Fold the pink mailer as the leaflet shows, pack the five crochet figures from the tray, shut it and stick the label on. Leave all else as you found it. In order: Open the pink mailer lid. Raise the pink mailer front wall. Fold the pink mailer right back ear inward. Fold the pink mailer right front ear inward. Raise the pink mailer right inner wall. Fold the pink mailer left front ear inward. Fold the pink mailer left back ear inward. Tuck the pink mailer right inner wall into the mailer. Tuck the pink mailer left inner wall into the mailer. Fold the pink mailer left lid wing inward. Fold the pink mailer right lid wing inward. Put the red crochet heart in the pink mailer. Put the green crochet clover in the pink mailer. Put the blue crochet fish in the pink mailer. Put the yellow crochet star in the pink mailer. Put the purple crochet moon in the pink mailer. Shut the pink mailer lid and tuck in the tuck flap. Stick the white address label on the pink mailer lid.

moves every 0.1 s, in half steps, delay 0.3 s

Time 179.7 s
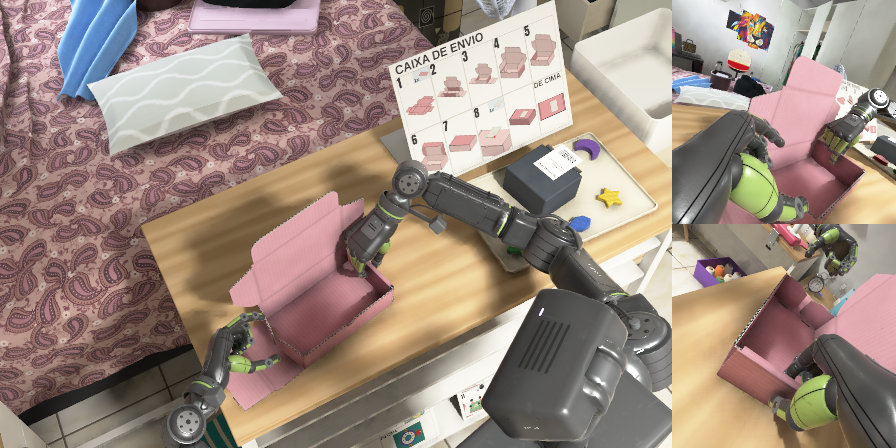C554 R500827456491599494423489437000t516535624i516555623m507546561r490543556l478542551e586798448 L453807407577544546535531412043t515493624i515413625m506457574r491460566l479461559e454811298

R477504484 L473512482511520531500
R477504484 L472514481511520531500
R484504488 L472514481510520530500
L472514484510522530500
L472512484510522530500
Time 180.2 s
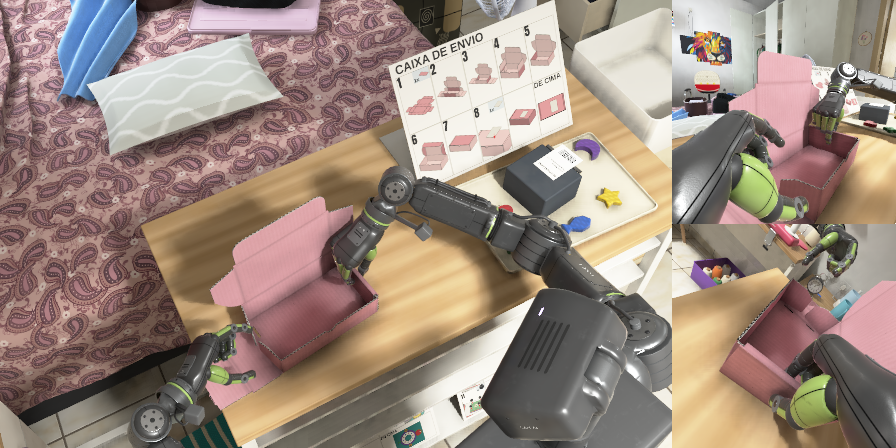C554 R492827451491599494423489437000t516536624i517556623m507546561r490543556l478542551e580797447 L443811402569562536503547412043t515493624i515413625m506457574r491460566l479461559e452809305

L473512482510520530500
L473514482511520531500
L473514482511520531500
L473514482510520530500
L475514480510520530500
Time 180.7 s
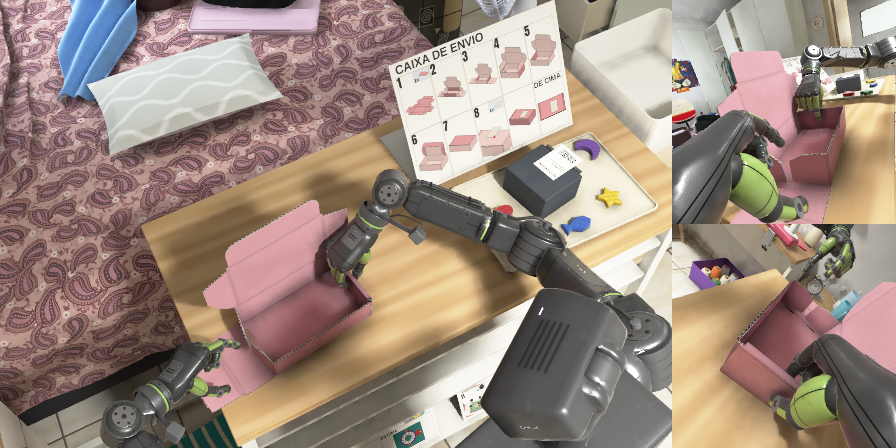C554 R490827450491599494423489437000t516536624i517556623m507546561r490543556l478542551e579796446 L434816396557577530473552419043t515493624i515413625m506457574r491460566l479461559e449804311

L475514480511522531500
L475514480510520530500
L483508487506514522500
L492502494503506510500
hold
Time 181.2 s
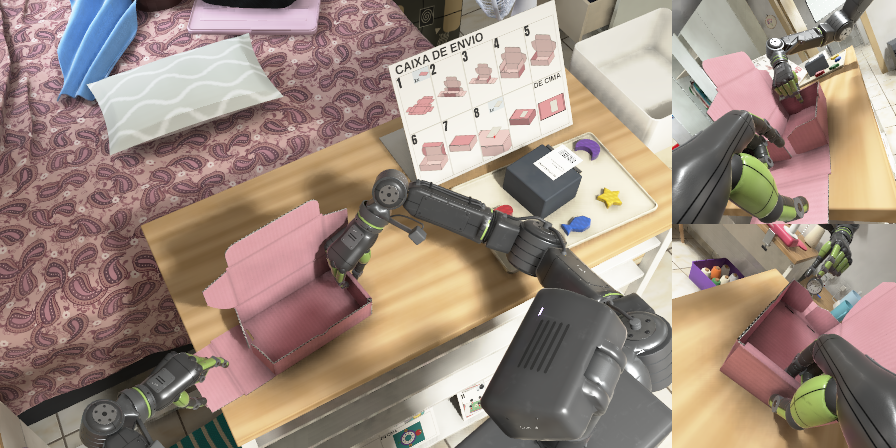C554 R490827450491599494423489437000t516536624i517556623m507546561r490543556l478542551e579796446 L426821391539587529444548433043t515493624i515413625m506457574r491460566l479461559e446799315

Rt500514495
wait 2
L506498499
hold
L504496498
hold
